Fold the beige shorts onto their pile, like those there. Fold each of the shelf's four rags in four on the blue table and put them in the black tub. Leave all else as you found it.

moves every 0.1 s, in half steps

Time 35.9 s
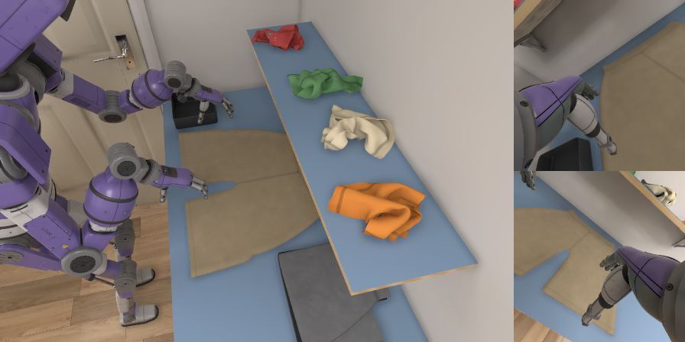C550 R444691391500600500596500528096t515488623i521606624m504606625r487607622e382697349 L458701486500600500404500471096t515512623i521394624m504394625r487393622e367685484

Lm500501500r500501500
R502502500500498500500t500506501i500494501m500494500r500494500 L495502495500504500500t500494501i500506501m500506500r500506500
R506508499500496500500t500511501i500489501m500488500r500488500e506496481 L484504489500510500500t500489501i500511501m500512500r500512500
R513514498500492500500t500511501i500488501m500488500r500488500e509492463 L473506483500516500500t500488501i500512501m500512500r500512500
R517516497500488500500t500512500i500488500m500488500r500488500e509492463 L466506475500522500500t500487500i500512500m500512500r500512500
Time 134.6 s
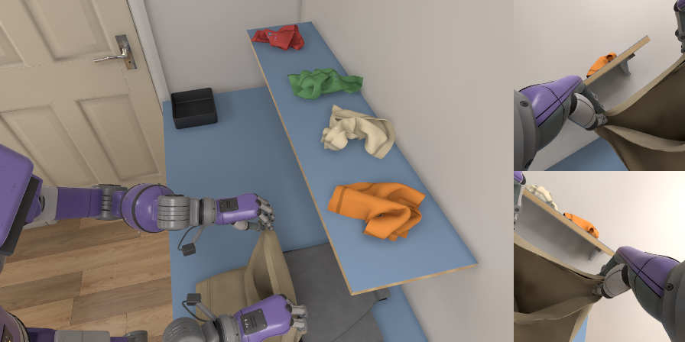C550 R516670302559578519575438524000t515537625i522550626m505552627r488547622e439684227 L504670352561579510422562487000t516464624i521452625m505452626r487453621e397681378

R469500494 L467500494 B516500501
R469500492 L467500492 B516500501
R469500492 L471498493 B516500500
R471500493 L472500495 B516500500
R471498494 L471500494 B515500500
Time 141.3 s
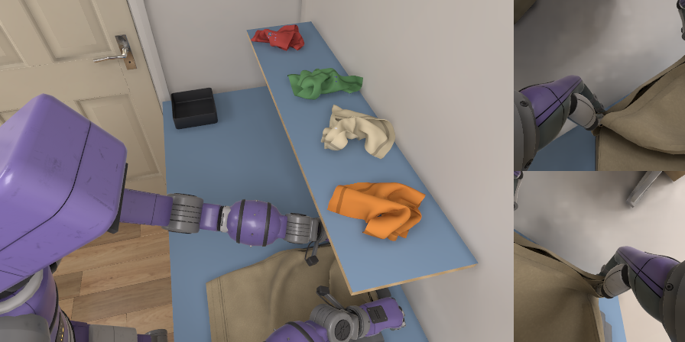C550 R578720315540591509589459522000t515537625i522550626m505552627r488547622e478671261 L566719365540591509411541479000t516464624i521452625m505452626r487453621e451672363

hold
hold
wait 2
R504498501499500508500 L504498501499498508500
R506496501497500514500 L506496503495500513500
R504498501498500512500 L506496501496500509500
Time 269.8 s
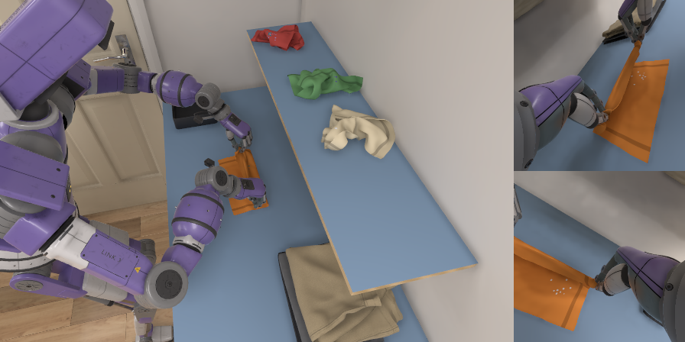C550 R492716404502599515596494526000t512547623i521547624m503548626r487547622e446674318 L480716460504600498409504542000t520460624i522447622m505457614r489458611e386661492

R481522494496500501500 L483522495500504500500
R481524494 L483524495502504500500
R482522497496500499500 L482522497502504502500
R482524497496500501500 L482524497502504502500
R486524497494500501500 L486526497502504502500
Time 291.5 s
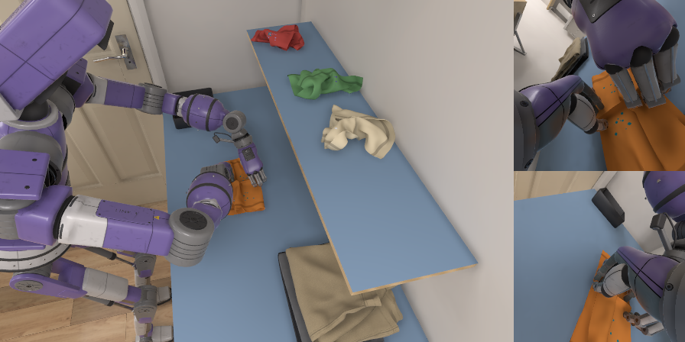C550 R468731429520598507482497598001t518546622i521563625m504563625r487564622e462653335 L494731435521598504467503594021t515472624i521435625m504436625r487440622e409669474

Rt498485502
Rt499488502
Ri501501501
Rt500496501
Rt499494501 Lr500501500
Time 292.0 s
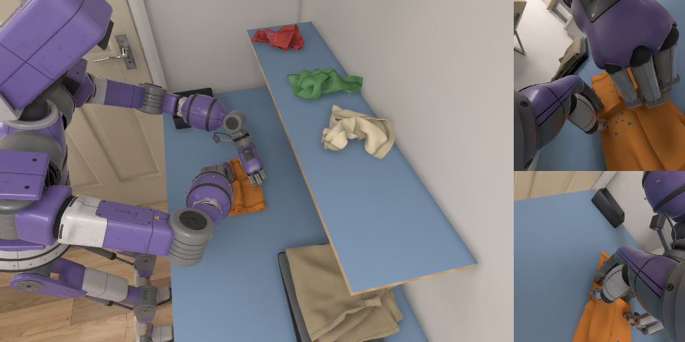C550 R468730429520598507482496598016t516531624i521563626m504563625r487564622e462653335 L494731435521598504467503594021t515472624i521435625m504436625r487440622e409669474

Rt500496500i500502500
Rt500498500
hold
Ri499501499m500499500r500499500
Rt501512500i500492500m500492501r500496500
Ri500492500
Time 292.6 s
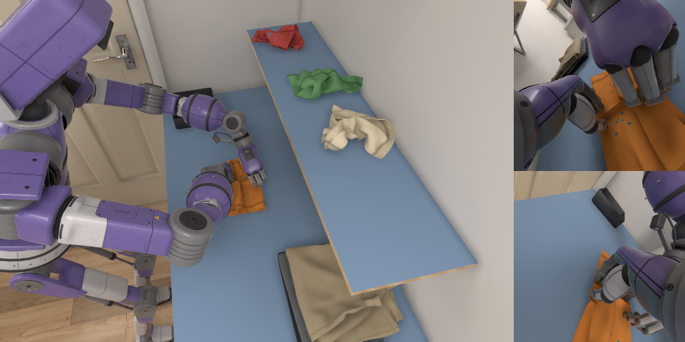C550 R468731429520598507482497598011t515534625i521561626m504559626r487562622e462653335 L494731435521598504467503594021t515472624i521435625m504436625r487441622e409669474

hold
hold
hold
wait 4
Li500508500m500508500r500499500
Lt501486500
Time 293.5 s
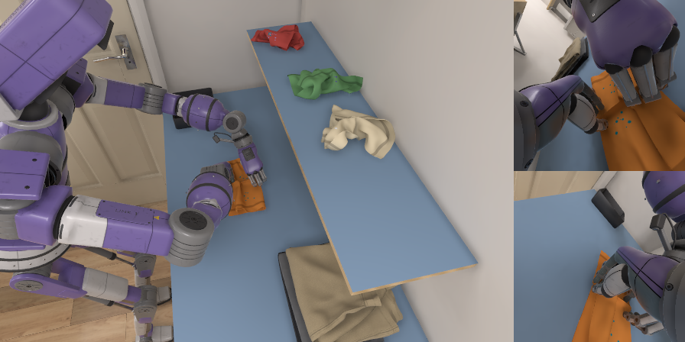C550 R468731429520598507482496598001t516540625i521557626m504556626r487560622e462653335 L494731435521598504467504594017t515471624i521438625m504440625r487441622e409669474

Li500508500
Li500505500
Lt500494499
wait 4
Rt503512495i500491497m500499499
Rt503511495i499486494
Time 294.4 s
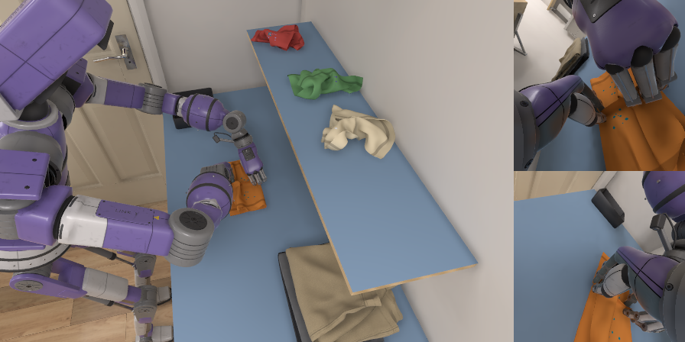C550 R468731429520598507482496598000t516542624i521556625m504556626r487560622e462653335 L494730435521598503467504594002t516460625i521442626m504444625r487440622e409669474

Rt503509496
hold
hold
Ri499488495
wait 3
Ri500488494 Lt502490496i500506498m500502500
Lt503488495i500509496
Ri499487494 Lt502490495i500509496
Rt503514495 Li499510496
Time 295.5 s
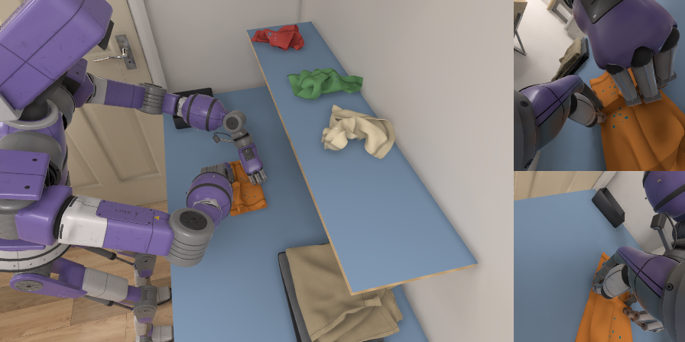C550 R468731429520598507482497598000t516541624i521554624m504556626r487560622e462653335 L494730435521598503467504594000t516459624i522443625m504444626r487440622e409669474

Rt504521490 Li499511495
Rt505520491
Rt505518493
Rt505517493 Li499511495
Rt504511496
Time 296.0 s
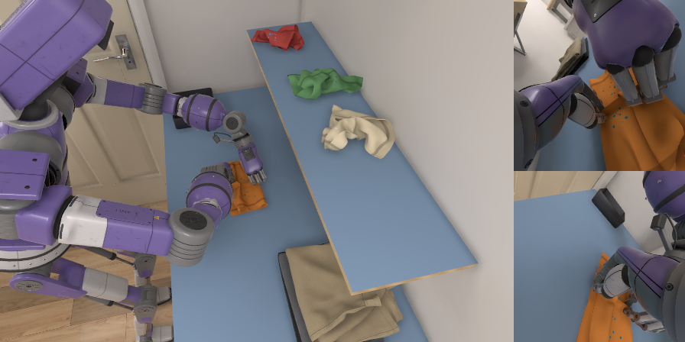C550 R468731429520598507482497598000t515543623i519555624m504557626r487560622e462653335 L494731435521598503467504594000t516459623i521444625m504444626r487440622e409669474

Rt504509497
Rt504508497 Li499512495
hold
Rt503510496
Rt504512495
Rt505518492
R500498500 L500500502
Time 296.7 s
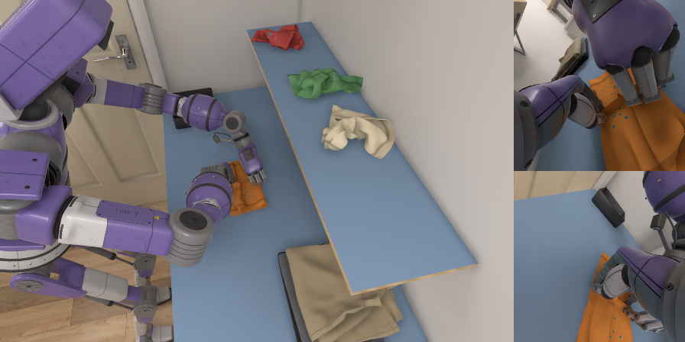C550 R468731429520598507482497598000t516542623i519554624m504556625r487560622e462653335 L494731435521598504467504594000t516460623i521444625m504444626r487440622e409669474

R500494498 L500496500
R500488500 L500490500
R500484500 L502484500
R500480500 L502480500
R500480500 L500478500
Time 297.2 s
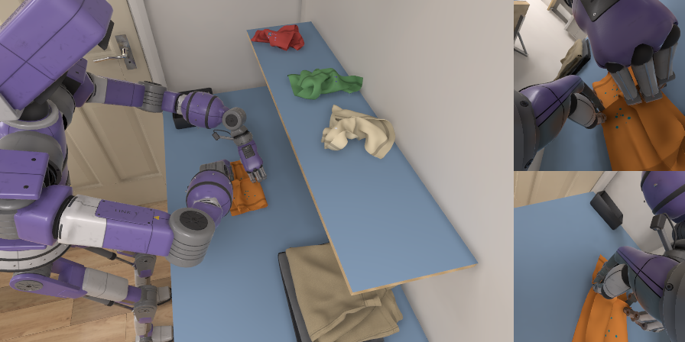C550 R468727429519598507482497598000t516544622i519556625m503557626r487560622e463651334 L493727435521598504467503594000t516459623i521444624m504444626r487440622e409668475

R502478500 L500480500
R500478500 L502480500e502488511
R500484500 L500484500
R500486500 L500488500
L500494500
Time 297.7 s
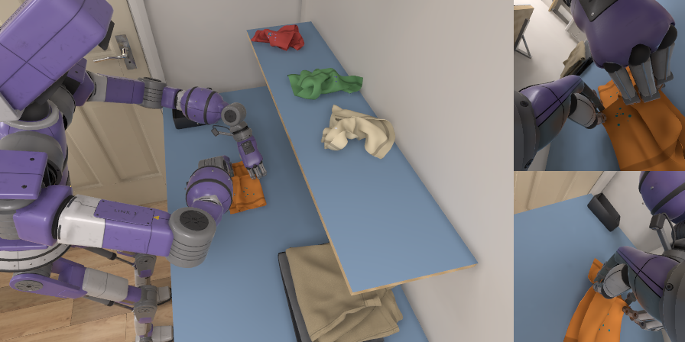C550 R468722429520598507482497598000t516545622i519557625m503557626r487560622e464649333 L493722435521598504467503594000t516459623i522444624m504444626r487440622e409666477

R500498502
hold
hold
hold
hold
hold
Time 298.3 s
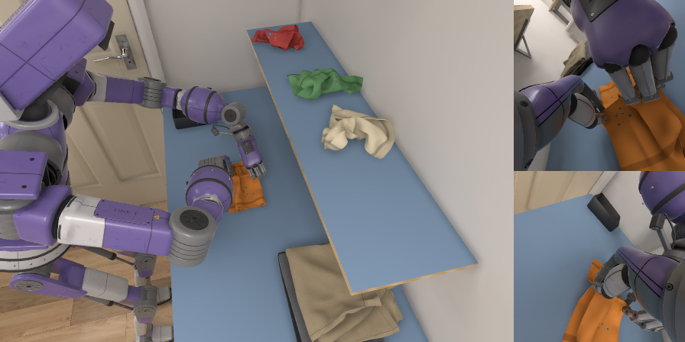C550 R468722429520598507482497598000t516545622i519557625m503557626r487560622e464648333 L493722436521598504467503594000t516459623i522444624m504444626r487440622e409666477

hold
hold
R498490500e504488499 L500490500
R498480498 L500480500
R500470498 L502468500
R500462500 L502462500
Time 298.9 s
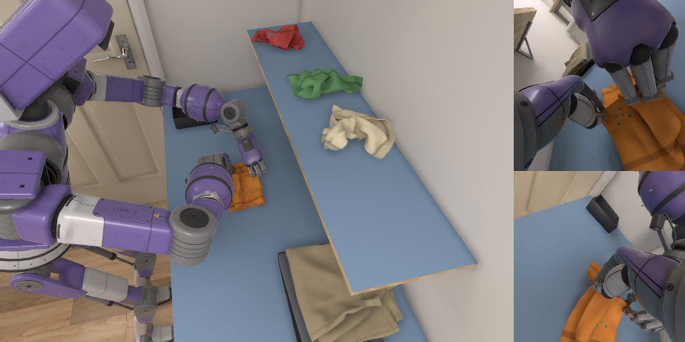C550 R468718429520598507482497598000t516545622i519557625m503557626r487560622e465646332 L493718435521598504467503594000t516459623i522444624m504444626r487440622e409664478

R500456500 L502456500
R498452500 L500452500
R498452500 L500452500
R500452500 L502452500
R502458498 L502456500
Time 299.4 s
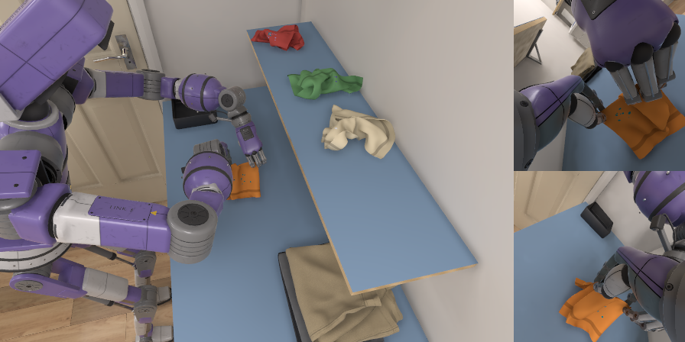C550 R468706429520598507482497598000t516545622i519557625m503558626r487560622e467639330 L494706435521598504467503594000t516459623i522444624m504444626r487440622e409660481

R500458500 L500460498
R498468500e504474499 L500466500
R500478500 L502474500
R500486502 L502488500
hold
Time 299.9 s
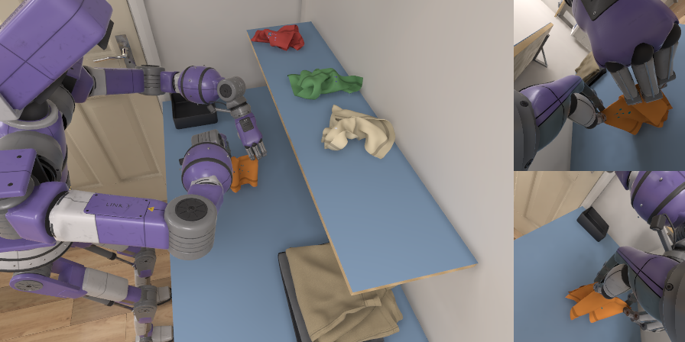C550 R468698429520598507482496598000t516544622i519556625m503558626r487560622e468634330 L494698435521598504467503594000t516459623i522444624m504444626r487440622e410657483

hold
hold
hold
hold
hold
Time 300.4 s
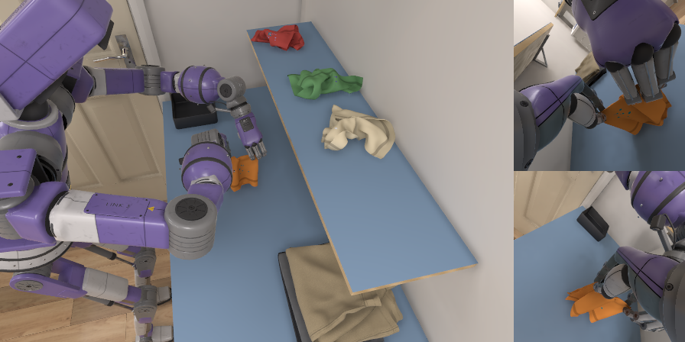C550 R468697429520598507482497598000t516545622i519556625m503558626r487560622e468633330 L494698435521598504467503594000t516459623i522444624m504444626r487440622e410657483

hold
hold
hold
hold
hold
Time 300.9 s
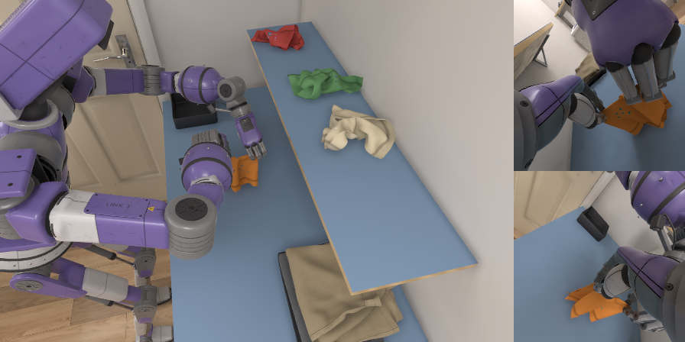C550 R468697429520598507482497598000t516544622i519556625m503558626r487560622e468633330 L494698435521598504467503594000t516459623i522444624m504444626r487440622e410657483

hold
hold
hold
hold
hold
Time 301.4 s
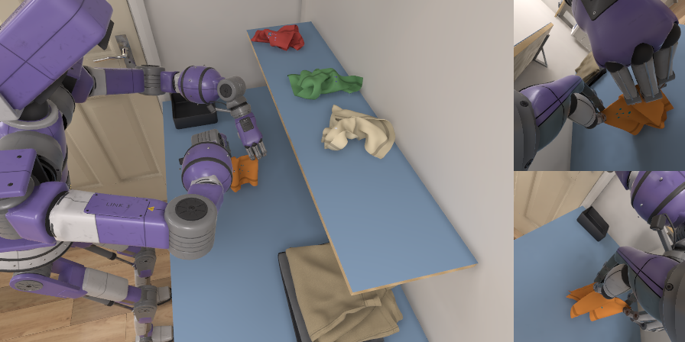C550 R468698429520598507482497598000t516545622i519556625m503558626r487560622e468633330 L494698435521598504467503594000t516459623i522444624m504444626r487440622e410657483

hold
hold
hold
hold
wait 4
R500508500 L500508500
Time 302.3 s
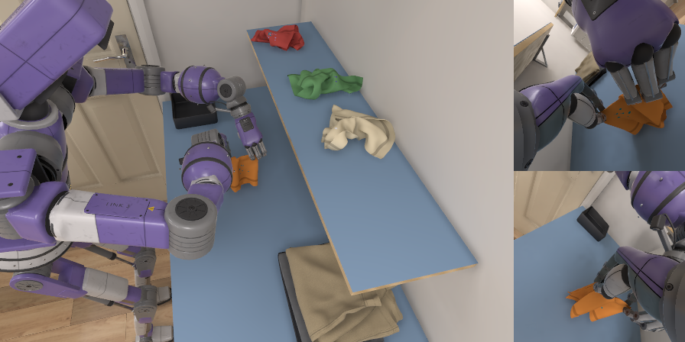C550 R468698429520598507482497598000t516545622i519556625m503558626r487560622e468633330 L494698435521598504467503594000t516459623i522444624m504444626r487440622e410657483

R498518502 L500518502
R497528506 L499528506
R498534512 L498534512
R495538517 L495538517498500498500
R494536523498500500500 L493536525494500497500
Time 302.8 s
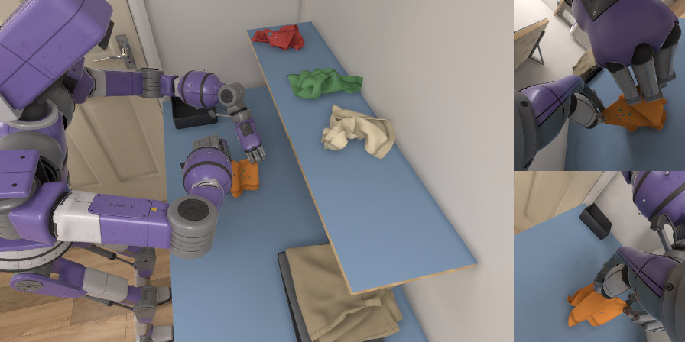C550 R467705431520598507482497598000t516545622i519556625m503558626r487560622e467639333 L493705438521598503467504594000t516459623i522444624m504444626r487440622e408660482

R493534529496500499500 L494534531494500499500
R494530533496500499500 L494530533496500499500
R494532533494500499500 L494530533494500497500
R494532531494500497500 L494532531493500497500
R492532531496500497500 L494532531493500497500
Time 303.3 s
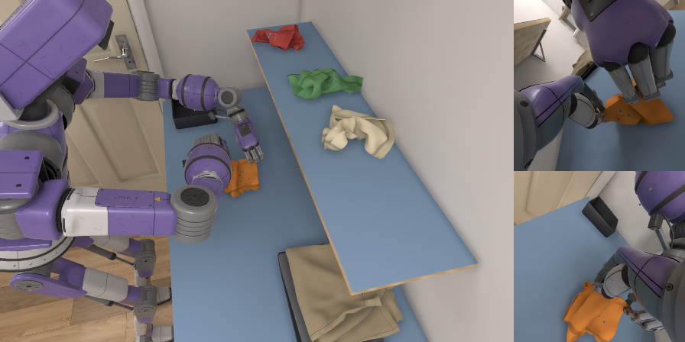C550 R465714439521598502482501598000t516545622i519556625m503558626r487560622e465644344 L491714446523597497467510594000t516459623i522444624m504444626r487440622e403663483

R492532533496500499500 L494532531493500497500
R494532533494500499500 L496532534492500499500
R494530533494500499500e485508548 L494530533494500499500t502490497e496504499
R493528535494500499500 L494528533493500497500e496504499
R495526538494500497500e477522549 L495528538493500497500
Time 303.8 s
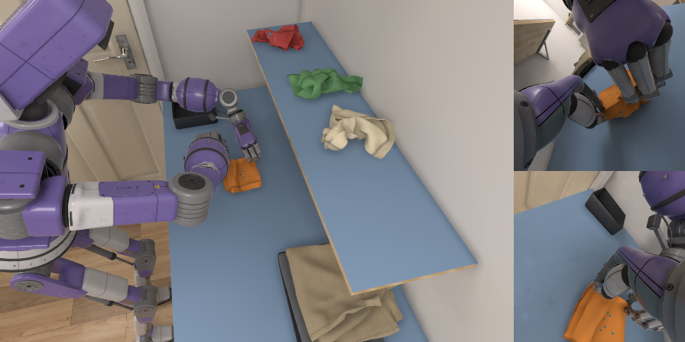C550 R464723448521598497482506598000t516545622i519556625m503558626r487560622e461647357 L490722455525596490468518593000t516459623i522444624m504444626r487440622e401665482

R495526540494500497500e469534545 L495528538493500497500
R495524538494502499500e465534544 L495524538493500497500
R497518538494500499500e463530544 L497518538493500497500
R497516536494500497500e463524544 L499516536494500499500
R500512531e468518539 L502512531494500499500
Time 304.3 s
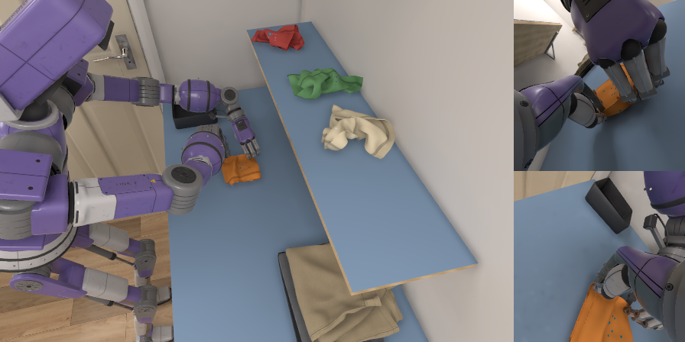C550 R463728458522597492482512598000t516544622i519555625m503558626r487560622e451655369 L489728465528594483468526591000t516459624i522444624m504444626r487440622e404667480

R502508523498500500500e476510528 L502508521
R500506512e487506516 L502504511
Re495502505 L499502504500500500500
hold
L500502500
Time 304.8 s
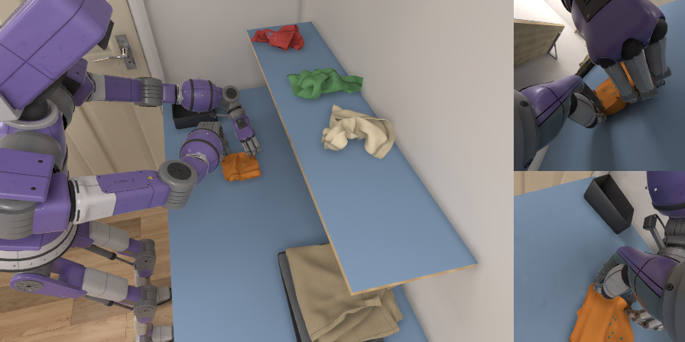C550 R463729461522597491482513598000t515544622i519556625m503557626r487560622e448657373 L489729468529594481469528591000t516459624i522444624m504444626r487440622e406666479

hold
hold
R498488500502500500500 L500488500504500501500
R498474500504500501500e512502482 L500474500509500504500
R498462498508500501500e517500475 L498462498513500505500
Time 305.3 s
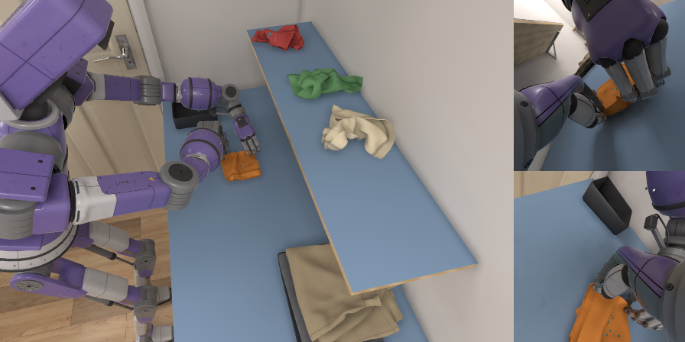C550 R463727461522597493482511598000t515544622i519556625m503557626r487560622e449657371 L489727468527595484468524592000t516459624i522444624m504444626r487440622e404665481

R498452498510500502500 L498452498515500505500
R496444499510500502500 L498444498515500505500
R496442497510500502500 L497440495513500505500
R496442497508500501500 L497440495509500504500
R496440497508500501500 L498440498507500503500
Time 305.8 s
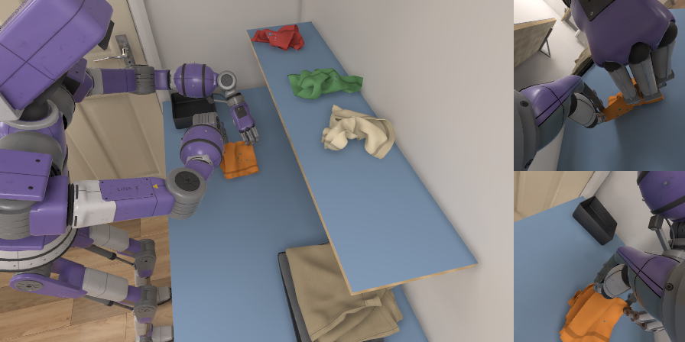C550 R462712461521598502482502598000t515544622i519556625m503557626r487560622e455653364 L488712468523597498467510594000t516459624i522444624m504444626r487440622e400659488

R497444495508500501500 L498444498507500503500
R499448496506500503500 L498446498507500503500
R498458498504500503500e514478490 L499458496506500503500
R498470498504500501500 L498470498504500503500
R498486498 L500486498
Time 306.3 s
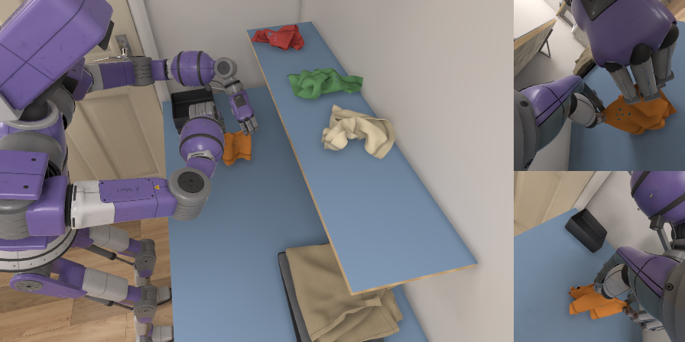C550 R461699460520598507482497598000t515544622i519556625m503557626r487560622e459649360 L487700467521598504467504594000t516459624i522444624m504444626r487440622e399654491

hold
R500500500 L500500500
hold
hold
hold
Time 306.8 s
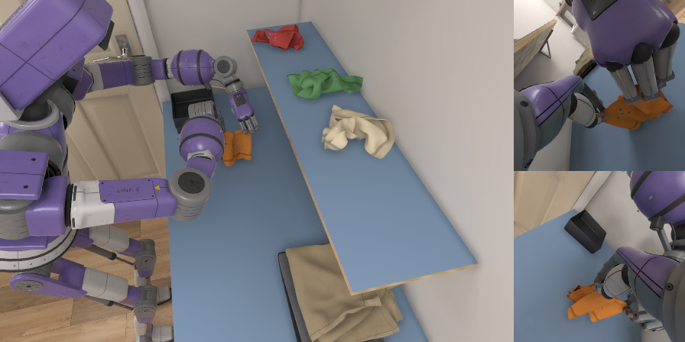C550 R461699460520598507482496598000t515544622i519556625m503557626r487560622e459649359 L487699467521598503467504594000t516459624i522444624m504444626r487440622e400653491

hold
hold
hold
R502502490 L504502491
R506504481 L508504479e507498497
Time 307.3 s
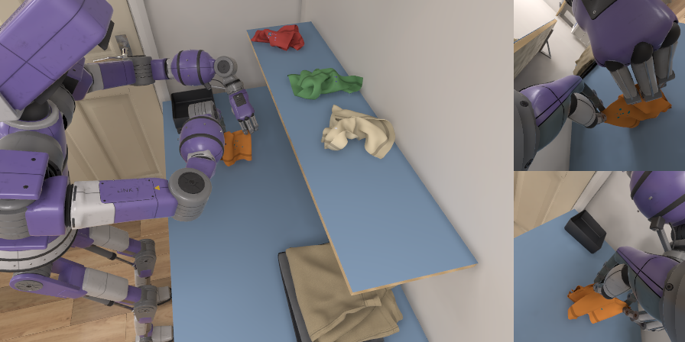C550 R461699460520598507482496598000t515544622i519556625m503557626r487560622e459649359 L487699466520598503467504594000t516459624i522444624m504444626r487440622e400654491

R510508467 L510506467
R511510461 L513508462
R512512456 L514512456
R515514454 L515514452502500498500
R515518452502500502500 L515518452
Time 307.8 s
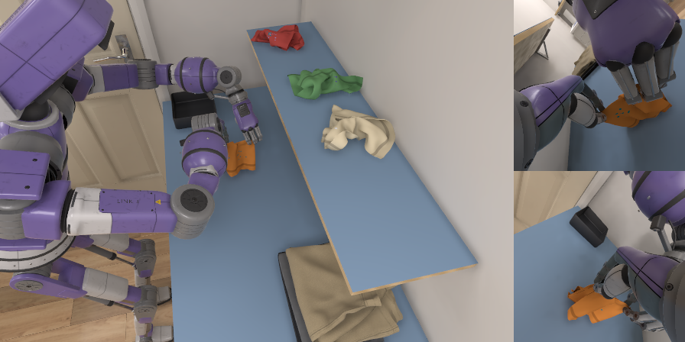C550 R465702449520598507482496598000t515544622i519556625m503557626r487560622e462651348 L491702456521598504467503594000t516459624i522444624m504444626r487440622e404655488

R515520452504500503500 L515520452502500500500
R515522454504500501500 L516522456504500503500
R514524456504500501500 L516524456
R514528456506500501500 L514526456504500501500
R514530458506500501500e496508455 L514528458504500501500
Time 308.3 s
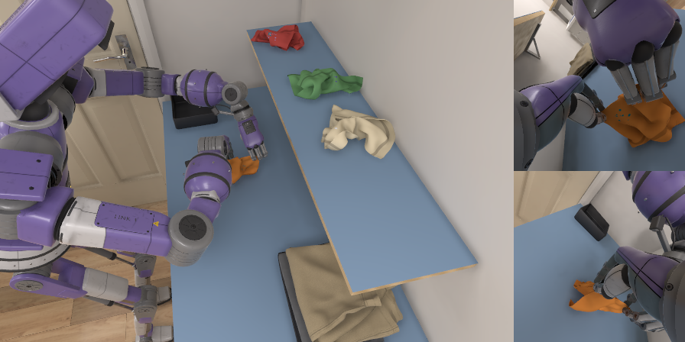C550 R469708436519597512482492598000t515544622i519556625m503557626r487560622e461655334 L495709443519598507467500594000t516459624i522445624m504444626r487440622e410659482

R514532458504500501500 L514530460504500501500
R514532458504500501500 L514532460504500501500
R514532460506500501500 L514532460504500501500
R514532460508500501500 L514532460506500501500
R514534458508500501500 L516534460508500501500
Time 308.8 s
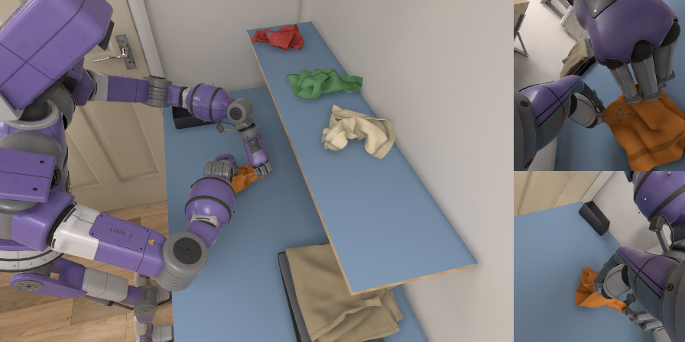C550 R473717425518597517482486597000t515544622i519556625m503557626r487560622e459658322 L498717432518598511467495594000t516459624i522445624m504444626r487440622e416663474

R514534460508500501500 L516532460508500501500
R514534460508500501500 L516532460506500501500
R514532460509500504500 L516530460506500501500
R515530462510500502500 L513530462508500501500
R515528464508500501500 L513526464508500501500e525498464
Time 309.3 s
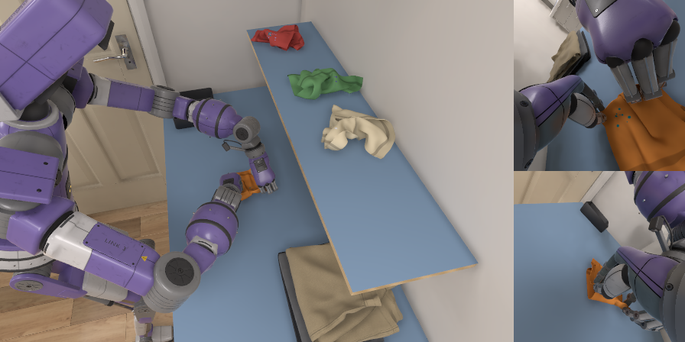C550 R477726415517595525483477596000t515544622i519556625m503558626r487560622e455660313 L502726421516597518467488594000t516460624i522445624m504444626r487440622e422665463

R511522472506500501500 L511520472e522496471
R508514479504500501500 L510514479502500500500
R504510489502500500500 L504508491502500500500
hold
hold
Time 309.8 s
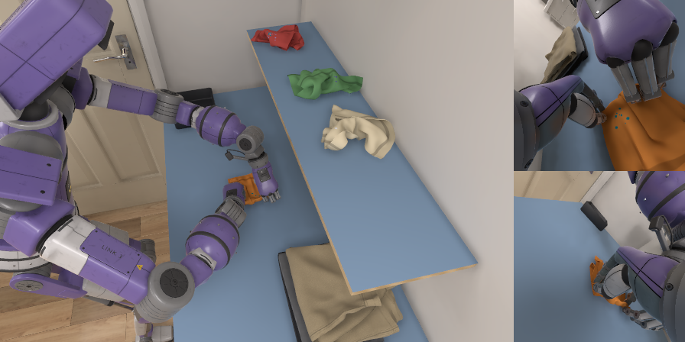C550 R478729410516594529483474595000t516544622i519556625m503558626r487560622e452662310 L504729417515597520467485593000t516460624i522445624m504445626r487440622e425665458

hold
R501494496 L501496496
R502490490 L504492491
R503486484 L505488485
R506486479 L506486479
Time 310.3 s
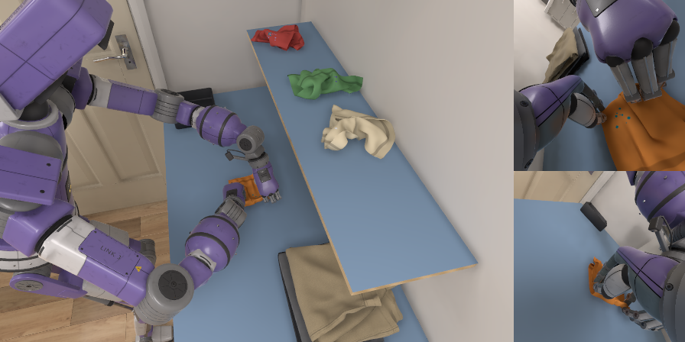C550 R479727408516594529483474595000t516544622i519556625m503558626r487560622e452661308 L505728415515597520467485593000t516460624i522445624m504445626r487440622e426664457

R509488473e500488478 L509488473
R507494471e498490477 L509492471
R508498469 L510496469
R508498469 L510498467
R508502467 L508504469
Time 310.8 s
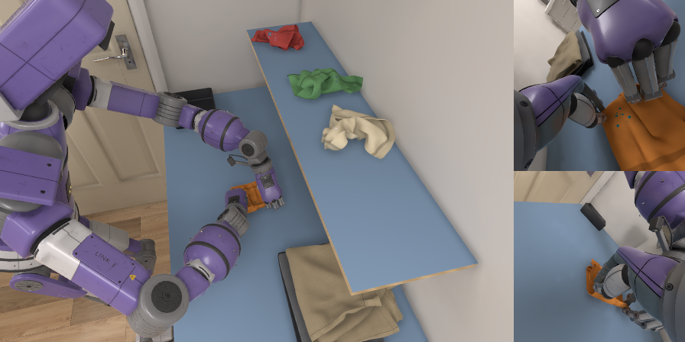C550 R481726400516594529483474595000t516544622i519556625m503558626r487560622e451659302 L507726407515597520467485593000t516460624i522445624m504445626r487440622e430663452

R508506469 L508506469
R507512475 L507510473
R506516477 L506514477
R503516482 L505516485
R504510489 L504512489
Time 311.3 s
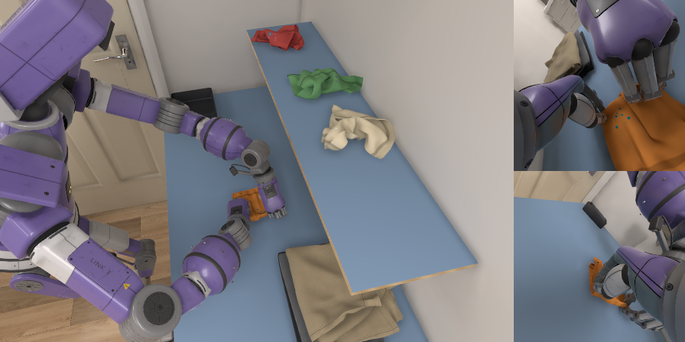C550 R483729393516594529483474595000t516544622i519556625m503558626r487560622e448661298 L509729400515597520467485593000t516460624i522445624m504445626r487440622e432664445

R501508494
hold
Li499511495
L500502500
Rt500492502i502504501m501502499 Lt499506500i499496501m500496499
